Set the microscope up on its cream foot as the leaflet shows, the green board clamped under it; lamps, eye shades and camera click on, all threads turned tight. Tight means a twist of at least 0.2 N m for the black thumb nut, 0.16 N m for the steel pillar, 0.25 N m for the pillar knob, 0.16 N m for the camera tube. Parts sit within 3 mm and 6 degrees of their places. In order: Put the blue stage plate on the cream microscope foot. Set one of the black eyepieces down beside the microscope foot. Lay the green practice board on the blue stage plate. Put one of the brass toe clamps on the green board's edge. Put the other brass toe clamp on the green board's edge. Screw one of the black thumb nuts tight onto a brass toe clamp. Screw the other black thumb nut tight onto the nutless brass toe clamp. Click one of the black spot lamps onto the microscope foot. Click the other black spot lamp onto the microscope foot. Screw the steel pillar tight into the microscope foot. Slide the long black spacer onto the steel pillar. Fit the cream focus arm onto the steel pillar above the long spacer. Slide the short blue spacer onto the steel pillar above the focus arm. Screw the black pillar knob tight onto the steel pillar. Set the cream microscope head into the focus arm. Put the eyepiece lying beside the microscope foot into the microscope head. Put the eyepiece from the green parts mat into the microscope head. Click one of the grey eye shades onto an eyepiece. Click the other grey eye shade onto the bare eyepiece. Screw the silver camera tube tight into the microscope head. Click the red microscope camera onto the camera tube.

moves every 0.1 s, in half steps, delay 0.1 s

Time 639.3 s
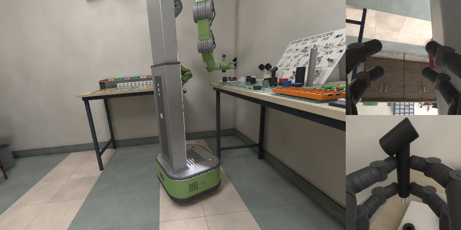C515 R631494607590502544544501410009t518488645i518512645m482512645r482488645e552460514 L488551592436574480531500405050t518533647i518467647m482467647r482533647e474451590

hold
R497520495e505488513 Le509490502
R498544492
R500552492
R501550494
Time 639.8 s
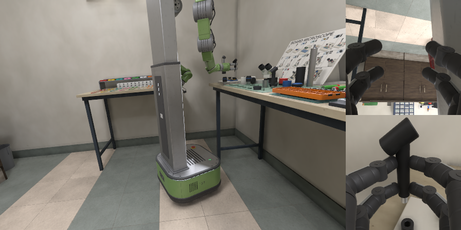C515 R631498607590501544544501410009t518488645i518512645m482512645r482488645e553458516 L488551591436574480531500405050t518533647i518467647m482467647r482533647e476450590

R499540496
R500530498
R500518498
R500506498
hold
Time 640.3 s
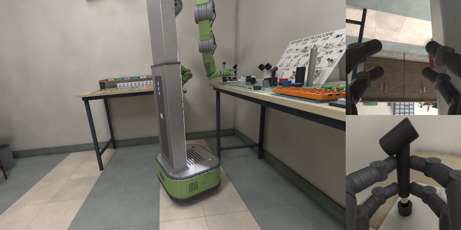C515 R631508606590501544544501410009t518488645i518512645m482512645r482488645e554459521 L488551592436574480531500405050t518533647i518467647m482467647r482533647e476450590

hold
hold
R502504500
R502508500
R502508500
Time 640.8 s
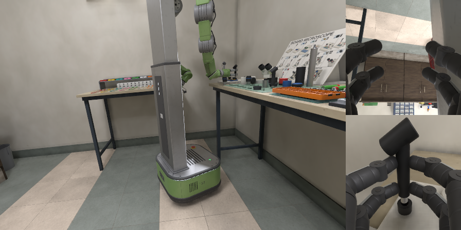C515 R631508606590501544544501410009t518488645i518512645m482512645r482488645e555459522 L488551591436574480531500405050t518533647i518467647m482467647r482533647e476450590

R500510498
R500510498
R500510500
R500510500
R500508498
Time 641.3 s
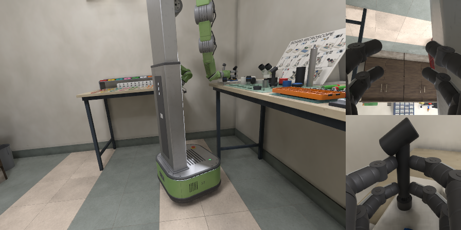C515 R631511606590501544544501410009t518488645i518512645m482512645r482488645e555459524 L488551591436574480531500405050t518533647i518467647m482467647r482533647e476450590

hold
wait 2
Rt500513494i500479490m500479490r500521490
Rt500500501i500499500m500499500r500501500
Rt500499500i500501500m500501500r500499500
R500500500t500499500i500501500m500501500r500499500
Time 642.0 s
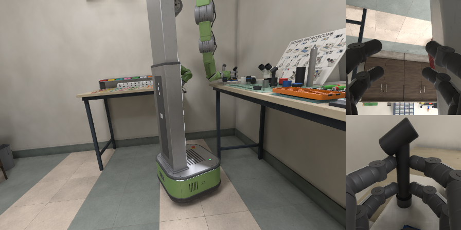C515 R631512606590502544544501410012t518486646i518513645m482514646r482486646e556459525 L488551591436574480531500405050t518533647i518467647m482467647r482533647e476450590

Rt500499499i500501499m500501499r500499499
Rt500498499i500502499m500502499r500498499
Rt500492500i500508500m500508500r500492500
Rt500492501i500508501m500509501r500491501
Rm500507501r500493501
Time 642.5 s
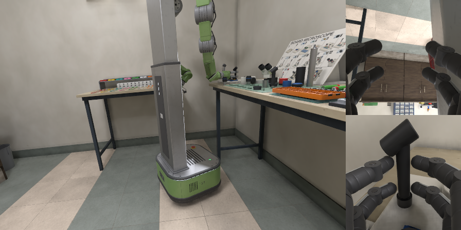C515 R631512606590502544544501410023t518480646i518519645m482519645r482481645e556459525 L488551591436574480531500405050t518533647i518467647m482467647r482533647e476450590

Ri500503501m500503501
hold
Ri500501501
R486498493
R463498481
R458486476506502507500
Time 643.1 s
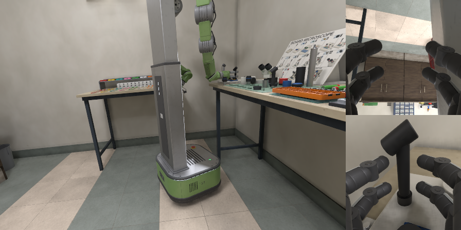C515 R629512605590502544544501410032t518476646i518524647m482524646r482476646e555459524 L488551592436574480531500405050t518533647i518467647m482467647r482533647e476450590

R472466483518504519500
R486456493536508536500
R495462497553510552500
R502468500566516566500
R504472501571522569500
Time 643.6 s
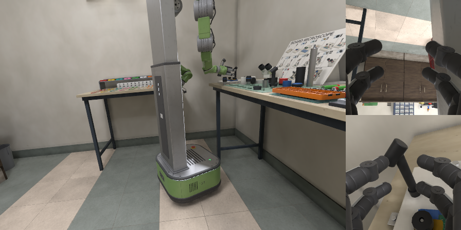C515 R624504602589517541531541414032t518476646i518524647m482524646r482476646e551459511 L488551591436574480531500405050t518533647i518467647m482467647r482533647e476450590

R504472501572528571500
R502474502569534570500
R502472502567540570500
R504474501565546568500
R504474499561552567500
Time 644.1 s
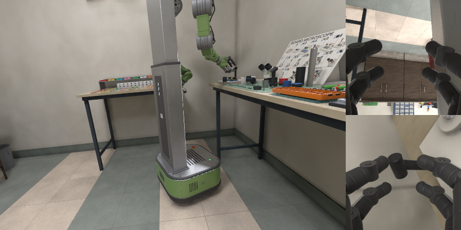C515 R624498602580548536467586461032t518476646i518524647m482524646r482476646e549456507 L488551591436574480531500405050t518533647i518467647m482467647r482533647e476450590

R504474501558556566500
R504474501554562565500
R504474501549568561500
R504474501544572558500
R508476500542576557500
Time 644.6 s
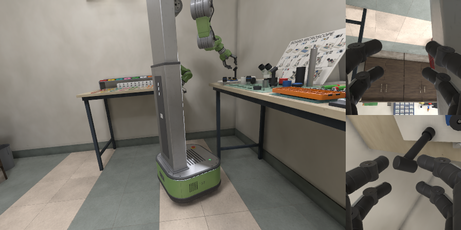C515 R625491602562573528422552536032t518476646i518524647m482524646r482476646e553454515 L488551591436574480531500405050t518533647i518467647m482467647r482533647e476450590

R513482502538580556500
R517486503532584555500
R521492502527588552500
R525496501522590547500
R525498503515592546500
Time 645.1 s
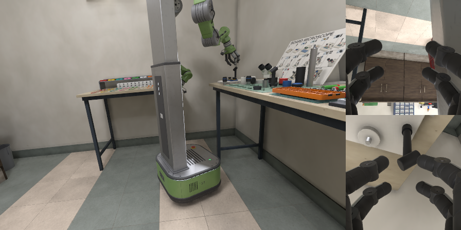C515 R628488603537592516464499593032t518476646i518524647m482524646r482476646e563449529 L488551592436574480531500405050t518533647i518467647m482467647r482533647e476450590

R525498503511594543500
R527496503506594540500
R525498501501594536500
R522498500498582531500
R516498499498562523500
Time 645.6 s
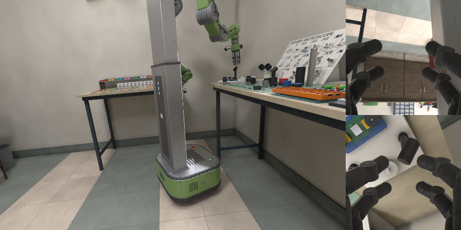C515 R635489603506600501556496583032t518476646i518524647m482524646r482476646e581439545 L488551592436574480531500405050t518533647i518467647m482467647r482533647e476450590

R508498498498538513500
R502498498499516504500
R500498498500504500500
hold
hold
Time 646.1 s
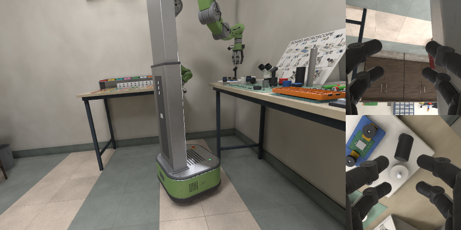C515 R636488603500600500570500571032t518476646i518524647m482524646r482476646e585437547 L488551592436574480531500405050t518533647i518467647m482467647r482533647e476450590

R500520498500498500500
R500540498
R500556498
R500560498
R498560498
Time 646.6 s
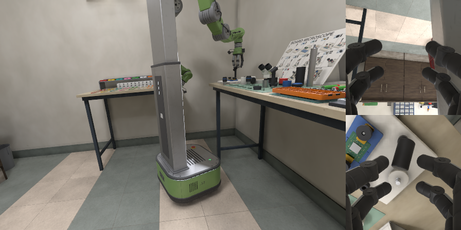C515 R636498604499600499569501572032t518476646i518524647m482524646r482476646e585439547 L488551592436574480531500405050t518533647i518467647m482467647r482533647e476450590

R498556498
R498546498502498498500
R498532498
R498516498
hold
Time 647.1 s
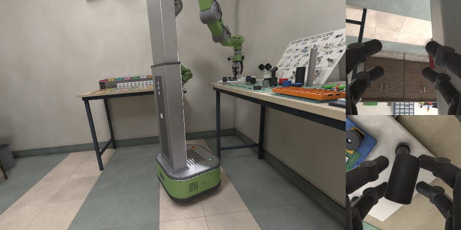C515 R636510604500600499569501572032t518476646i518524647m482524646r482476646e585441547 L488551592436574480531500405050t518533647i518467647m482467647r482533647e476450590

hold
hold
hold
R499498496
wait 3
Rt500504500i500495499m500496500r500504500
Ri500495499
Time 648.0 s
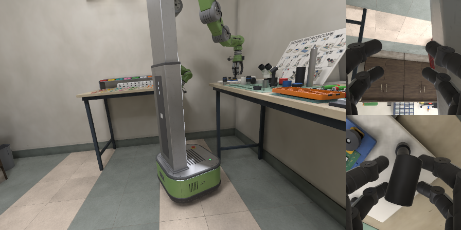C515 R636510603500600500569500573030t518477646i518523647m482523646r482477646e584442547 L488551592436574480531500405050t518533647i518467647m482467647r482533647e476450590

Rt500504500i500495500m500496500
Rt500504500i500496500m500496500r500504500
Rt500504500i500496500m500496500r500504500
Rt500504500i500495500m500496500
Rt500504500i500496500m500496500r500504500
Rt500504500i500496500m500496500r500504500
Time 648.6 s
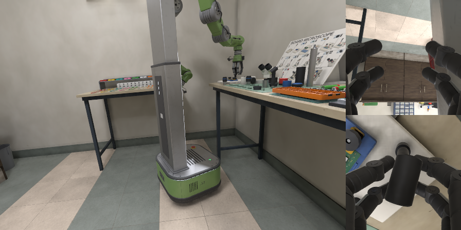C515 R636510603500600500569500573015t518484646i518515646m482516646r482483646e584442547 L488551592436574480531500405050t518533647i518467647m482467647r482533647e476450590

Rt500499500i500501500m500496500
Rt500499500m500496500r500504500
Rm500496500r500504500
Rm500496500r500504500
Rm500495500r500504500
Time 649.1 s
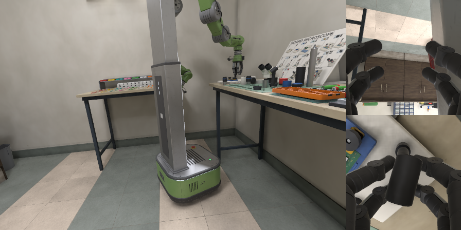C515 R636510603500600500569500573016t518484647i518516647m482511646r482489646e584442547 L488551592436574480531500405050t518533647i518467647m482467647r482533647e476450590

Rm500495500r500504500
Rm500495500r500504500
Rr500504500
Rt500505498i500493498m500493497r500506497
Rt500515494i500479491m500480489r500519490
Rt500501500i500499500m500498499r500502499
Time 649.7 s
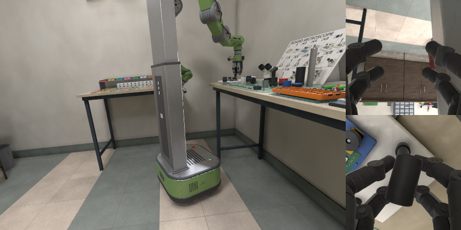C515 R636510603500600500569500573015t518485646i518515646m482506647r482493647e584442547 L488551592436574480531500405050t518533647i518467647m482467647r482533647e476450590

Rt500508497i500487495m500485493r500514494
Rt500517492i500475487m500474484r500526485
Rt500524488i500467481m500466477r500534478
R500498498500494500500
R500498500500482500500t500523488
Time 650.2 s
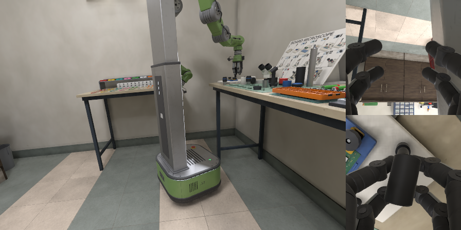C515 R636510603500600500568500573010t518487646i518513646m482504646r482495646e584442547 L488551592436574480531500405050t518533647i518467647m482467647r482533647e476450590

R502498502500468500500
R503498504500460500500
R503498505502454500500
R503498505502450500500
R501498506500448500500
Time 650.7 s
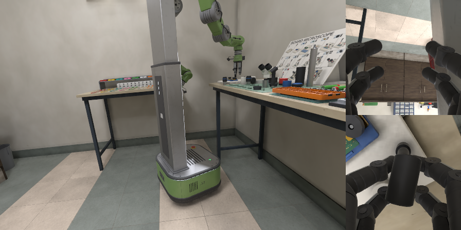C515 R637510605500600500544500590009t518488646i518513646m482504646r482495646e585441548 L488551592436574480531500405050t518533647i518467647m482467647r482533647e476450590

R500498508500444500500
R500498508500444500500
R499498506500446500500
R499496506500448500500
R497498505500452500500
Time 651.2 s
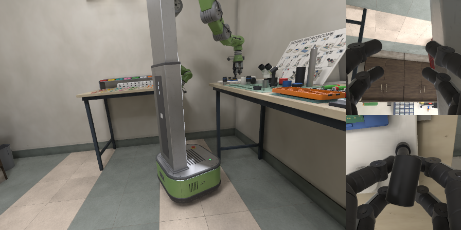C515 R638510607500600500495500600009t518488646i518513646m482504646r482495646e586439550 L488551592436574480531500405050t518533647i518467647m482467647r482533647e476450590

R497498505500458500500
R496500503500464500500
R498498500502474500500
R498498500
R498498498500498500500
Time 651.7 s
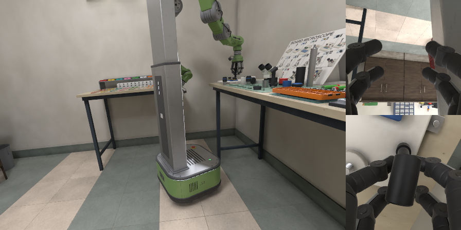C515 R637510608500600500459500591009t518488646i518513646m482504646r482495646e586438551 L488551592436574480531500405050t518533647i518467647m482467647r482533647e476450590

hold
hold
R500498498500508500500
R501500496500516500500
R501506496500512500500
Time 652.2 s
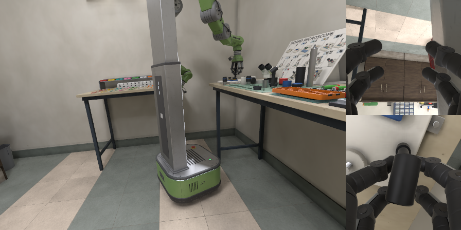C515 R637510608500600500461500592009t518488646i518513646m482504646r482495646e587438551 L488551592436574480531500405050t518533647i518467647m482467647r482533647e476450590

R499512496
R497516496
R497520496
R497520496
hold
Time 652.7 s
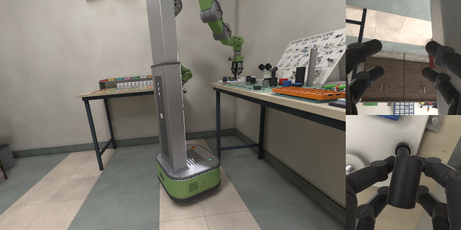C515 R637511608500600500466500594009t518488645i518513645m482504646r482495646e587437551 L488551591436574480531500405050t518533647i518467647m482467647r482533647e476450590

R497510496
R497500496
R497494496
R498490498
hold
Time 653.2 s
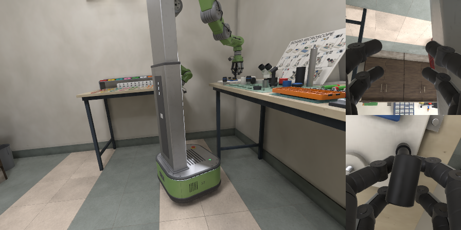C515 R637511608500600500466500594009t518488645i518513645m482504646r482495646e587438551 L488551592436574480531500405050t518533647i518467647m482467647r482533647e476450590

hold
hold
R497498496
hold
hold
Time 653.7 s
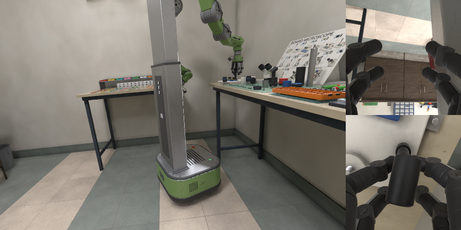C515 R637511608500600500466500594009t518488646i518513646m482504646r482495646e586438550 L488551592436574480531500405050t518533647i518467647m482467647r482533647e476450590

hold
R498498498500500500500
hold
Rm500468477
Rr500531478
Rt500516492i500477488m500477485r500522486
R500494498t500505498i500493497m500495497r500505497
R500492498t500499500i500501500m500504500r500496500
R500492498t500499500i500501500m500505500r500495500
Rt500498499i500501499m500505500r500495500
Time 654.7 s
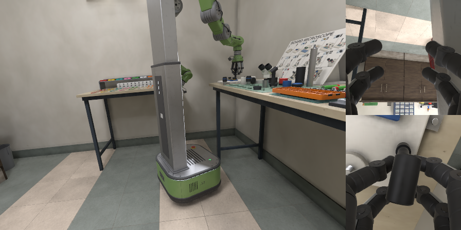C515 R637510608500600500466500594013t518486646i518515646m482507646r482492646e586438551 L488551592436574480531500405050t518533647i518467647m482467647r482533647e476450590

Ri500502499
Rt500494500i500506500m500508501r500492501
Rt500488501i500512501m500517501r500484501
Rt500484501i500516501m500521501r500481501
Rt500489501i500511501m500516500
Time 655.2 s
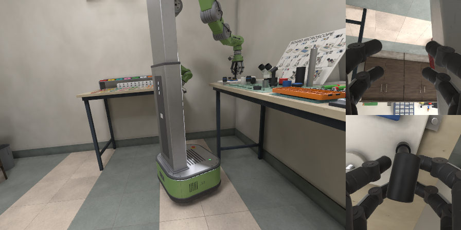C515 R637510608500600500466500594036t518474646i518525646m482523647r482476647e587438551 L488551592436574480531500405050t518533647i518467647m482467647r482533647e476450590

Rt500496500i500505500
Rm500503500
R497492496
R497464496
R500436498m500499500r500501500
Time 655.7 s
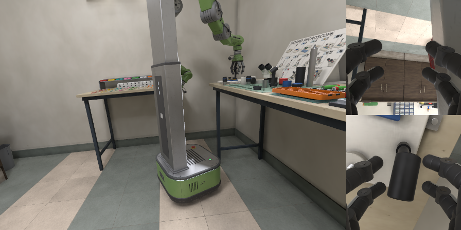C515 R637509608500600500466500594045t518469646i518530646m482532647r482469647e586438550 L488551592436574480531500405050t518533647i518467647m482467647r482533647e476450590

R500418500
R498416498
R500424498
R500438498
R500464498
